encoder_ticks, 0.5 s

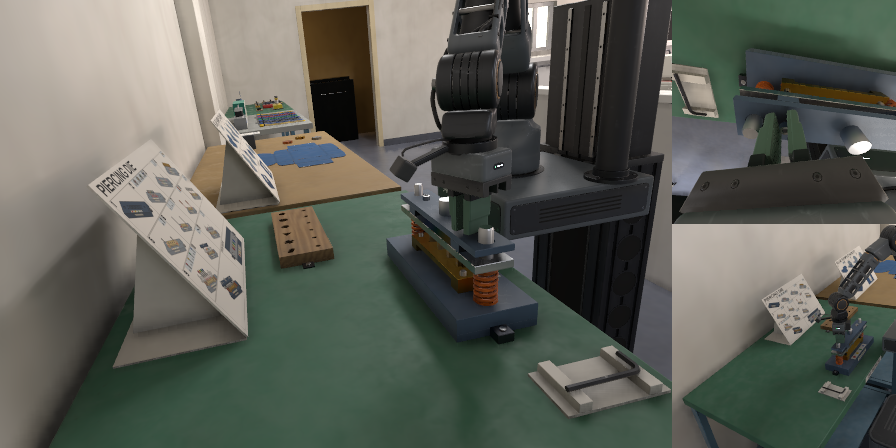R joints -53 25 110 0 45 -147, 321 341 144, 0 0 -100, 33 -94 0, 12. Torso joints 569. Base. Camera 592 870 371, -14 -93 -34, -98 19 -11
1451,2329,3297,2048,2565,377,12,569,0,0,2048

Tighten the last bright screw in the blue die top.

1454,2320,3313,2047,2559,1112,0,569,0,0,2048
